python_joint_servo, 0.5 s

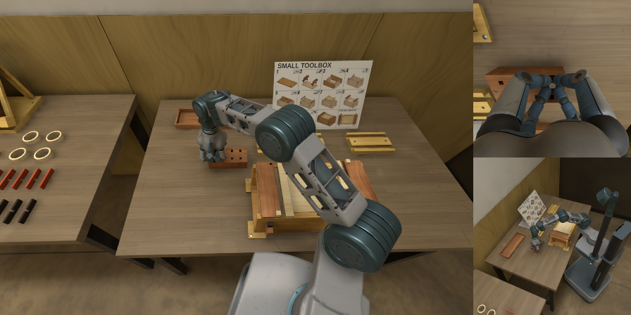R joints 1 -67 54 62 0 64 -3, 437 459 865, 0 1 -100, 37 93 1, 13, tips 0 -15 157, 16 0 157, 0 17 156, -16 0 157. Torso joints 583. Base. Head 22 54. Camera 8 190 1546, 54 22 -81, 37 -93 0
arm.servo_j([0.020, -1.161, 0.945, 1.078, 0.000, 1.112, -0.045])
arm.gripper.move(0.013)
arm.move_thumb(0.000, -0.015, 0.157)
arm.move_index(0.016, 0.000, 0.157)
arm.move_middle(0.000, 0.017, 0.156)
arm.move_ring(-0.016, 0.000, 0.157)
torso.move(0.583)
base.move(0.000, 0.000, 0.000)
head.move(0.383, 0.943)

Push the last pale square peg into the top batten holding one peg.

arm.servo_j([0.027, -1.165, 0.838, 1.068, -0.001, 1.227, -0.049])
arm.gripper.move(0.000)
arm.move_thumb(0.000, -0.008, 0.153)
arm.move_index(0.003, 0.000, 0.150)
arm.move_middle(0.000, 0.006, 0.151)
arm.move_ring(-0.003, 0.000, 0.150)
